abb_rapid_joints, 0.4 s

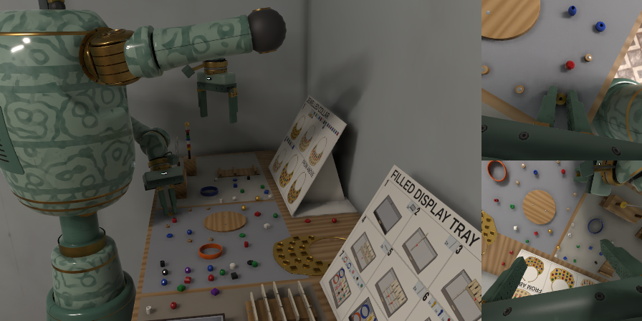R joints 105 48 -102 124 -116 100 -135, 364 -183 286, 0 0 -100, 0 100 0, 110. L joints 50 12 -100 97 -139 60 -39, 233 -97 16, -18 -46 -87, -94 35 1, 16. Torso joints 454. Base. Camera -505 -1140 591, 67 67 -32, 70 -71 -4
T_ROB_R: MoveAbsJ [104.7,47.6,-101.9,124.4,-115.7,99.9,-135.1], vmax, fine, tool0;
T_ROB_R: g_MoveTo 110.0;
T_ROB_L: MoveAbsJ [50.0,12.2,-99.7,96.6,-138.7,60.0,-38.8], vmax, fine, tool0;
T_ROB_L: g_MoveTo 15.9;
Set_torso [454.3];
Set_base [0.0,0.0,0.0];

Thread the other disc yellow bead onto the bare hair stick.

T_ROB_L: MoveAbsJ [50.7,12.4,-99.5,98.0,-138.9,60.9,-38.1], vmax, fine, tool0;
T_ROB_L: g_MoveTo 13.1;
